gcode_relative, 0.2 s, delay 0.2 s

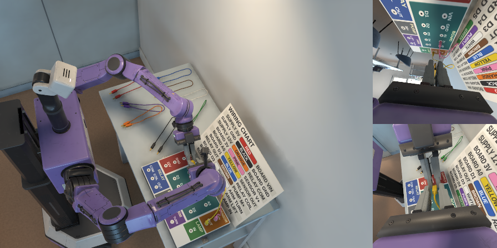R 502 -274 212, 0 71 -70, 100 0 0, 22. L 502 -243 194, 0 -71 -71, 100 0 0, 10. Base. Camera 206 -811 1454, 22 49 -84, 95 -32 6

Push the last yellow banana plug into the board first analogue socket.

T1 G91 G1 X0.4 Y0.1 Z0.6 A0.0 B0.0 C0.0 S0.4
T2 G91 G1 X0.0 Y0.0 Z0.0 A0.0 B0.0 C0.0 S0.4
